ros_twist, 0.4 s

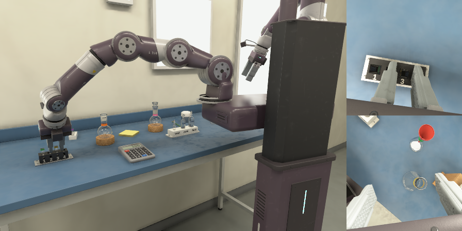R 315 -138 283, 32 27 -91, 90 -40 20, 94. L 211 750 51, 50 12 -86, 25 -97 0, 25. Base. Camera -691 616 348, 92 -33 -22, -34 -94 0

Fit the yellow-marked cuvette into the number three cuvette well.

right_twist: {linear: {x: 0.000, y: 0.000, z: 0.000}, angular: {x: 0.00, y: 0.00, z: 0.00}}
right_gripper: {position: 0.094}
left_twist: {linear: {x: 0.000, y: -0.003, z: 0.035}, angular: {x: 0.00, y: 0.00, z: 0.00}}
left_gripper: {position: 0.026}
cmd_vel: {linear: {x: 0.000, y: 0.000}, angular: {z: 0.000}}
